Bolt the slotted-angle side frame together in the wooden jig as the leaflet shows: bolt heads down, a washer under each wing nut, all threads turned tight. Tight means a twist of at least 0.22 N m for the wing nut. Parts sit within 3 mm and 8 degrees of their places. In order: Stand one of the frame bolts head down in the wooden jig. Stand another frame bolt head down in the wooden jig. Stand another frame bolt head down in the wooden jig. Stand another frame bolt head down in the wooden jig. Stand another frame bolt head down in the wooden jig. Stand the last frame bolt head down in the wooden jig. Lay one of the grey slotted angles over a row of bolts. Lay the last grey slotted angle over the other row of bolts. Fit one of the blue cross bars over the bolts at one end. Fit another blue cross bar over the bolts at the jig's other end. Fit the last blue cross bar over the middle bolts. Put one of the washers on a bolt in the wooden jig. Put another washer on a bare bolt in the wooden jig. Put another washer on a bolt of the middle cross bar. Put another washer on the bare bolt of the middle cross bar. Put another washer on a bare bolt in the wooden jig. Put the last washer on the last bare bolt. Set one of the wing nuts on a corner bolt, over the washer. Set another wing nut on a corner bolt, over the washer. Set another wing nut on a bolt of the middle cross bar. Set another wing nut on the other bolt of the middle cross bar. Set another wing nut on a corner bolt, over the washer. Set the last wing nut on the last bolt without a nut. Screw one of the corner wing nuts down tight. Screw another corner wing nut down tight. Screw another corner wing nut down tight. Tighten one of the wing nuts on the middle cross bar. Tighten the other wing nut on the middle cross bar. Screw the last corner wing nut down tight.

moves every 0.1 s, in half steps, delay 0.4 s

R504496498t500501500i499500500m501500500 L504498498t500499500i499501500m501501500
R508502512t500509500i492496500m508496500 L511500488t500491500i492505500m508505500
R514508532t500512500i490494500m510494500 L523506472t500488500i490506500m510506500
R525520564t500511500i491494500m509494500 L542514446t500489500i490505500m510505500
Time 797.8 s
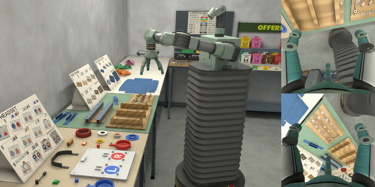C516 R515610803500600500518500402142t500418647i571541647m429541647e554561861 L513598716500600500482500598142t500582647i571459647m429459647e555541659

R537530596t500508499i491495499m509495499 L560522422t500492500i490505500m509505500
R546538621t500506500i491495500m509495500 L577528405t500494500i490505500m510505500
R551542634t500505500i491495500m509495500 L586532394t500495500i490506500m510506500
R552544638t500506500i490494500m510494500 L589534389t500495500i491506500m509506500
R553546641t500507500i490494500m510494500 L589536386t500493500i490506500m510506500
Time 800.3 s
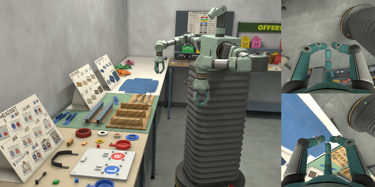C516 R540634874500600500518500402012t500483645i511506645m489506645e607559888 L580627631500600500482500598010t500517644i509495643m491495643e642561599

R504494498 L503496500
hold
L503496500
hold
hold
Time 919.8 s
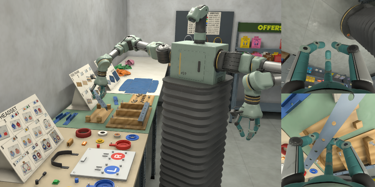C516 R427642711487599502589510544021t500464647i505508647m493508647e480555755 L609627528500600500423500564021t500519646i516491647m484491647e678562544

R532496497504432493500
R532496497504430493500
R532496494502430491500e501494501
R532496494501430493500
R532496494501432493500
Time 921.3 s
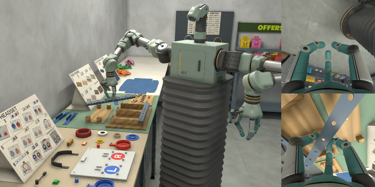C516 R448643707502600499452502587021t500464647i505508647m493508647e482546755 L609626528500600500423500564021t500519646i516491647m484491647e678561543

R521496498494432495500e497496494
R511496500494438495500e496500496
R501496501494446495500
R494496503494460497500
R494496503496472499500
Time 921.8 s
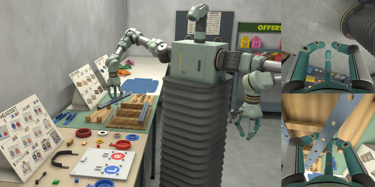C516 R454643706507600499414507550021t500464647i505508647m493508647e482543755 L609626528500600500423500564021t500519646i516491647m484491647e678561543

R496496502499484499500
hold
R501496501
R503498503
R503510503
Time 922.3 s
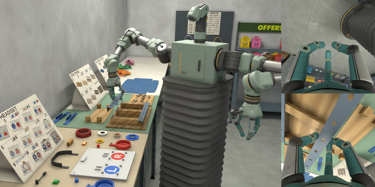C516 R454643706511599498402511518021t500464647i505508647m493508647e481543754 L609626528500600500423500564021t500519646i516491647m484491647e678561543

R503524500
R503538500
R501544501
R501542501
R501532501
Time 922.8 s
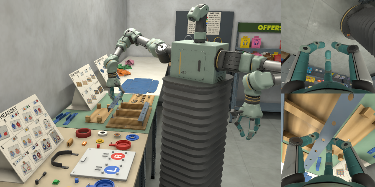C516 R454645706511599498402511516021t500464647i505508647m494508647e480543753 L610626528500600500423500564021t500519646i516491647m484491647e678561543

R503516500
hold
R503498500
hold
hold
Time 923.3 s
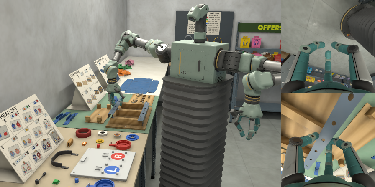C516 R454654706511599498402511516021t500464647i505508647m494508647e476548751 L609626528500600500423500564021t500519646i516491647m484491647e678561543

R503496500499498501500
R503498500499498504500
R506500500499498504500
R506500500499500504500
R506500500499500504500
R504502501499498504500
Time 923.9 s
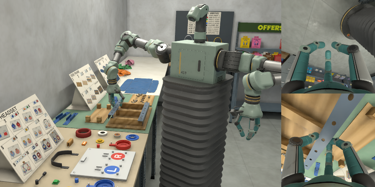C516 R454655706511599498402511515021t500464647i505508647m494508647e475548751 L609626528500600500423500564021t500519646i516491647m484491647e678561544

R504506501
R504512501
hold
hold
hold
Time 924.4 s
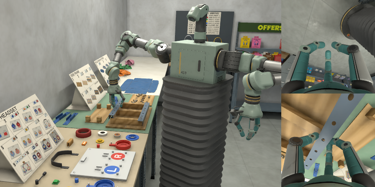C516 R454656706507600497401508515021t500464647i505508647m493508647e476548751 L609626528500600500423500564021t500519646i516491647m484491647e678561543

hold
R501498501
R501500501
R501502501500500497500
R501502501
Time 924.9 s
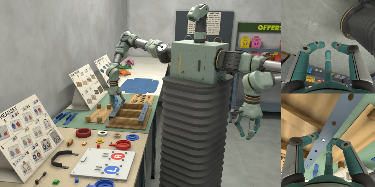C516 R455658706507600497401507514021t500464647i505508647m494508647e475549750 L609626528500600500423500564021t500519646i516491647m484491647e678561543

R500502500498500496500
R500502500
R503502500498500496500
R503502500
R503502500500500497500
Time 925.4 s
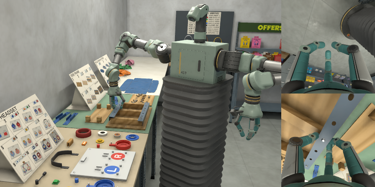C516 R455659706508600497401509514021t500464647i505508647m494508647e474550750 L609626528500600500423500564021t500519646i516491647m484491647e678561543

R501500501500500497500
R501500501500500497500
R501504501500500497500t500514496i487488490m513489491
R501504501t500505499i495496497m505496497
Rt500499500i501500500m499500500
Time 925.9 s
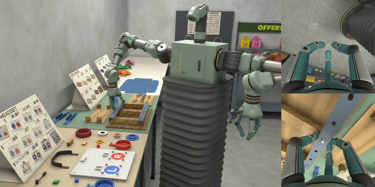C516 R455661706511599496402512514021t500464647i505508647m494508647e473551749 L609626528500600500423500564021t500519646i516491647m484491647e678561543

Rt500498500i502501500m498501500
Rt500496500i503501499m497501499
Rt500495500i503502499m497502499
Rt500486500i519508499m483508499
Rt500480500i526511500m476510500
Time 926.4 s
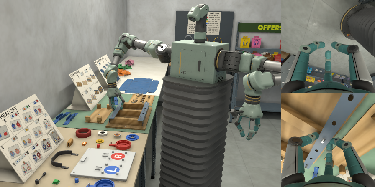C516 R455661706513599496402514514024t500464647i506509648m492509648e472551749 L610626528500600500423500564021t500519646i516491647m484491647e678561543

Rt500481499i523509500
Rt500494500i513505500
Rt500505500i505501500
Rt500510501m498500500
Rt500510500
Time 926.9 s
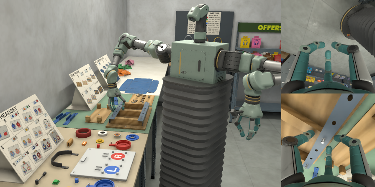C516 R455662706513599496402513514060t500447647i525517647m475517647e472552749 L610626528500600500423500564021t500519646i516491647m484491647e678561543

Rt500508500
Rt500507500
Rt500506500
Rt500505500
Rt500504500
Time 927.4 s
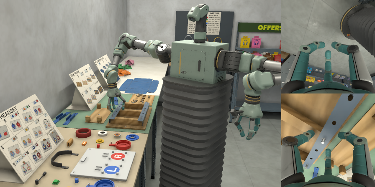C516 R455662706513599497402513514068t500452647i533520647m467520647e472551749 L610626528500600500423500564021t500519646i516491647m484491647e678561543

R499496501t500505500i501500500m499501500
R500478503e512496508
R499456501500502500500t500504500e523484519
R496432499501510501500t500501500
R487424496501520501500t500499500
R470444494506542503500
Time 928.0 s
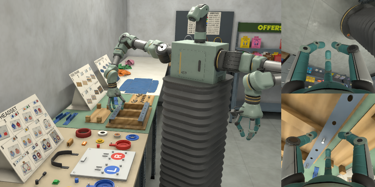C516 R455661706513599496402513514063t500460647i533520647m466520647e472551749 L610627528500600500423500564021t500519646i516491647m484491647e678561543

R450470492509564502500i501500500
R430492487510590504500
R413504485512610505500
R406512484510620507500
R404518483509624508500e459544468
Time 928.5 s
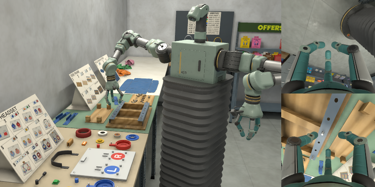C516 R451648705511599497406512531063t500461647i534520647m466520647e478547752 L610626528500600500423500564021t500519646i516491647m484491647e678561543

R406520484507624510500e459550468
R406520484507626510500
R404518483505626510500
R406522484502626510500
R404522483500624511500
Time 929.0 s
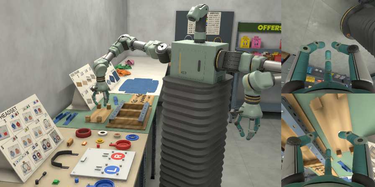C516 R431651702505600498462504593064t500460647i535520647m466520647e470553747 L609627528500600500423500564021t500519646i516491647m484491647e678561543

R404522483499624513500
R404522483496624513500
R406522484493624513500
R412522484492618512500
R420522486492608512500
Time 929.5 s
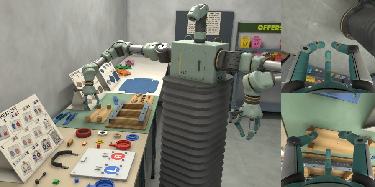C516 R409656698497600500556502583064t500460647i535520647m466520647e461563737 L609626528500600500423500564021t500519646i516491647m484491647e678561544

R437518488493586510500
R456514492495560509500
R477506495497534506500
hold
hold
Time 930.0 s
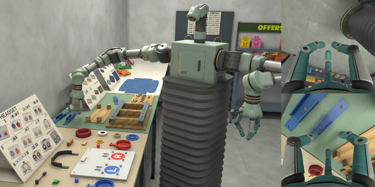C516 R388662694489599501599511507064t500460647i535520647m466520647e453573723 L609626528500600500423500564021t500519646i516491647m484491647e678561544

hold
R499516501
R494534503
R494546503
R494542503t500505500i496498500m504498500
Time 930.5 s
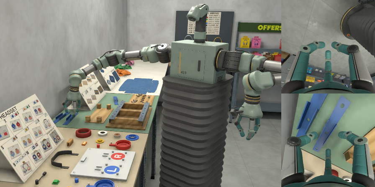C516 R383663693486599502598514486064t500460647i535520647m466520647e451576718 L610626528500600500423500564021t500519646i516491647m484491647e678561544

R497526503i495498500m504497500
Rt500505500i495498500m504497500
R501500501t500505500i495497500m504497500
Rt500505500i496497500m504497500
Rt500505500i496497500m504498500
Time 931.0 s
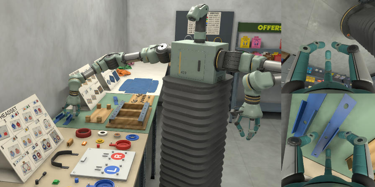C516 R382671694487599502598514486060t500463647i533519647m467519647e450581713 L609626528500600500423500564021t500519646i516491647m484491647e678561544

Rt500505500i495498500m504498500
Rt500500499i495498500m504498500
Rt500499500i495498500m504498500
Ri495497500m504498500
Ri500499500m504498500
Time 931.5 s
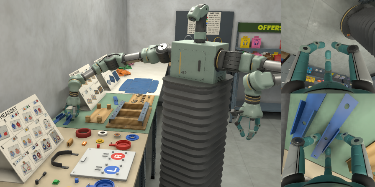C516 R382672694486599502598514486046t500470647i527515647m473515646e450582712 L610626528500600500423500564021t500519646i516491647m484491647e678561544

Rm504498500
Rm504497500
Rm504497500
Rm504497500
Rm505497500
Rm505496500
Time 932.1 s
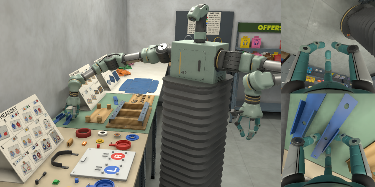C516 R382672694486599502598514486040t500469647i523513647m478513647e450582712 L610626528500600500423500564021t500519646i516491647m484491647e678561544

Rm505496500
Rm506496499
Rm506496499
Rm506495499
Rt500506498i495498498m505496497
Rt500513495i487493494m513491492
Rt500520492i479488489m520486486
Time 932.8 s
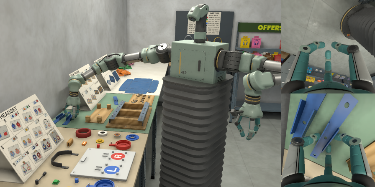C516 R382672693486599502598514487038t500468647i524513647m482511648e450582712 L610626528500600500423500564021t500519646i516491647m484491647e678561544

Rt500521492i481488490m520484486
Rt500521492i489489494m514484489
R503492500i497489497m507484493
R501478501t500520492i492490494m511486490
R501460501
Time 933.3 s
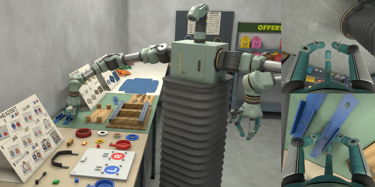C516 R382672694486599502598514486026t500469646i514511643m491511645e450582712 L609626528500600500423500564021t500519646i516491647m484491647e678561544

R506442500499498501500
R513432498500496500500
R531434496500490500500
R551444495501482499500
R576460500500472497500
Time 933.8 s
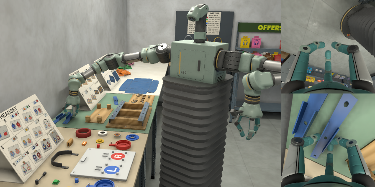C516 R382670694486599503598514487021t500469646i509510642m496510643e450580714 L609626528500600500423500564021t500519646i516491647m484491647e678561544

R594470507500464497500
R609476529501456496500
R617476548501452496500
R619474560500450494500e564444586
R620474564498450496500e573442580
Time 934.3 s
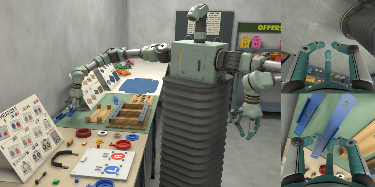C516 R389657693486599501599514497021t500470646i509510642m496510643e453571725 L609626528500600500423500564021t500519646i516491647m484491647e678561544

R620476564498450496500e575440572
R620476564500450497500e576434562
R620476564500450497500e580438558
R620476564499450499500
R620480564497450497500
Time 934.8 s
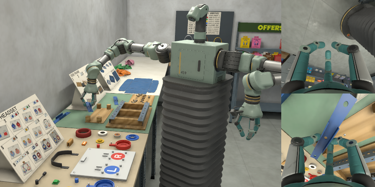C516 R414653703489599498594511532021t500470646i509510642m496510643e467558744 L610626528500600500423500564021t500519646i516491647m484491647e678561544

R620484564497450497500
R620488564499450499500
R619492566497448500500e585450526
R619496566497448500500e586456522
R619496566497450500500
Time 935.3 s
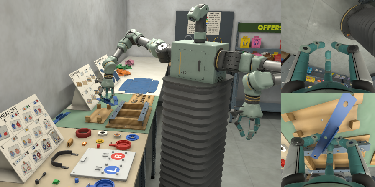C516 R441648717492599494575510566021t500470646i509510642m496510643e485544757 L609626528500600500423500564021t500519646i516491647m484491647e678561543

R614496562496452502500
R606496556496456502500
R588500546497464503500
R567506537499472501500
R543516524500482500500
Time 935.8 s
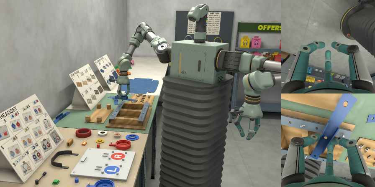C516 R467647732495599489543512589021t500470646i509510642m496510643e504533763 L610627528500600500423500564021t500519646i516491647m484491647e678561543

R523524513499488499500
R510520507t500520493i491490493m510485490
hold
hold
hold
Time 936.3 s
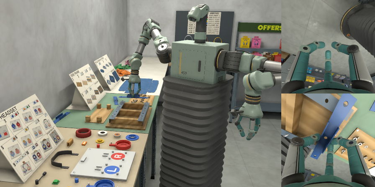C516 R486648741497599487518514597021t500470646i509510642m496510643e516527764 L610626528500600500423500564021t500519646i516491647m484491647e678561543

R503498500501502501500
R503500500
R503504500500504503500
R503504500
R503504500500504503500
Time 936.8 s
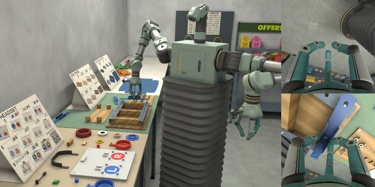C516 R487651742498599486516514598021t500470646i509510642m496510643e515529764 L610626528500600500423500564021t500519646i516491647m484491647e678561543

R503504500500502503500
R503508500500502503500
R501512501
R500510500
Rm509484490
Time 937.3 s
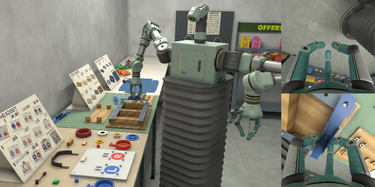C516 R487652742496599487518514597021t500470646i509510642m496510643e516531765 L610626528500600500423500564021t500519646i516491647m484491647e678561543

R501500501
R501498501
hold
hold
R501504501
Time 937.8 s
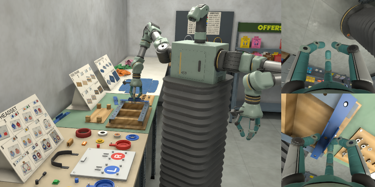C516 R487655742495599487518514597021t500470646i509510642m496510643e517534766 L610626528500600500423500564021t500519646i516491647m484491647e678561543

R501512501
R501516501
R500518500t500515495i493492495m509491493
Rt500505498i498497498m502496498
Rt500499500i501500500m499500500
Rt500498500i502501500m498501500
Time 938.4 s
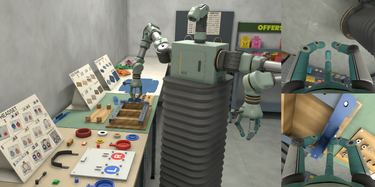C516 R487656742495599487518514597021t500470647i509510642m496510643e517535767 L610626528500600500423500564021t500519646i516491647m484491647e678561543

Rt500497500i503502500m497501500
Rt500496500i504502500m496502500
Rt500488500i517507503m476510502
Rt500491500i519507504m474509503
Rt500496500i517506504m478506503
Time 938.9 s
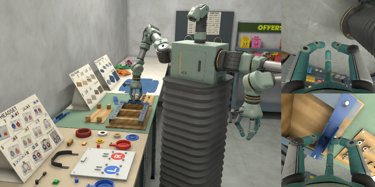C516 R487658742495599487518514597025t500467647i510511642m495512643e516537768 L610626528500600500423500564021t500519646i516491647m484491647e678561543

Rt500503500i510503502
R501496501
R501482501m498500500
R501462501503500500500
R500442500510500495500i501500500
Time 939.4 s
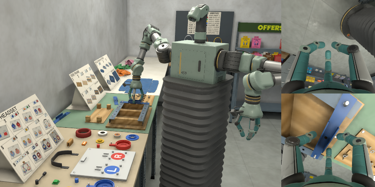C516 R487658742495599487518514597060t500457647i530519646m470520646e516537768 L610626528500600500423500564021t500519646i516491647m484491647e678561543

R501430499518500492500
R500434497521500492500
R501448499517500494500
R500468500510500495500
hold
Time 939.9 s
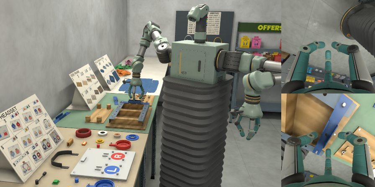C516 R487651742496599490519510598062t500461647i533519646m467520646e517532766 L610626528500600500423500564021t500519646i516491647m484491647e678561543

hold
hold
hold
hold
hold
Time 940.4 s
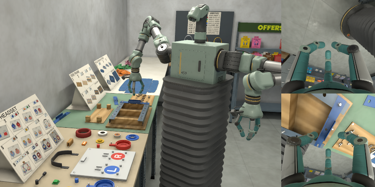C516 R487643741500600500519500598062t500461647i533519646m467520646e515523762 L610627528500600500423500564021t500519646i516491647m484491647e678561543

R500500503
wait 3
B499500501
B495497508
B487490520
B477483534
B467477547
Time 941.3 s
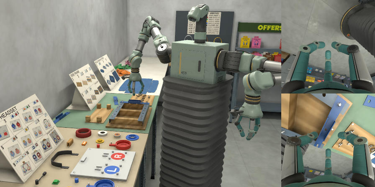C516 R487643742500600500519500598062t500461647i533519646m467520646e515523762 L610626528500600500423500564021t500519646i516491647m484491647e678561543

B460472559
B455467567
B452464572
B451463573
B453464572
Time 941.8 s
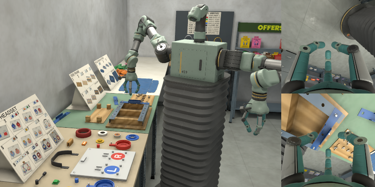C516 R479643743500600500507500600062t500461647i533519646m467520646e506523766 L625627545500600501416500555021t500519646i516491647m484491647e689561564

B455466568
B460470561
B466475551
B474481539
B483488525
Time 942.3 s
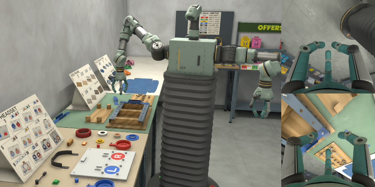C516 R458643746500600500481500598062t500461647i533519646m467520646e479523774 L651626594500600500405500531021t500519646i516491647m484491647e708561626

B493496511
hold
hold
hold
hold
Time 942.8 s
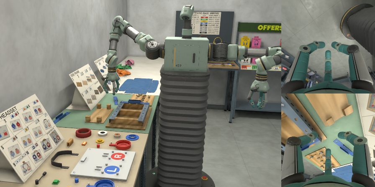C516 R445643745501600500466501594062t500461647i533519646m467520646e460523775 L660626623500600499401500516021t500519646i516491647m484491647e711561669

hold
R481504494500514500500i501501500m499500500
R462508476500530503500
R436514455500550503500
R415518441500566506500
